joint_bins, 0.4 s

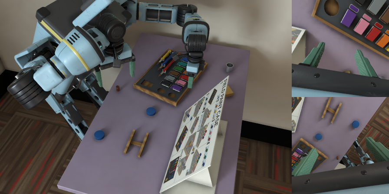R joints 155 44 -84 108 -56 109 -78, 404 -200 325, 0 0 -100, -52 -85 0, 110. L joints 117 34 -78 95 -92 101 78, 539 165 102, -1 0 -100, -30 96 0, 69. Torso joints 357. Base. Camera 946 -821 1060, -39 58 -71, 84 55 -1

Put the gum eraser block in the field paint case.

128 128 128 128 128 128 128 255 128 128 128 128 128 128 128 160 128 129 137 130
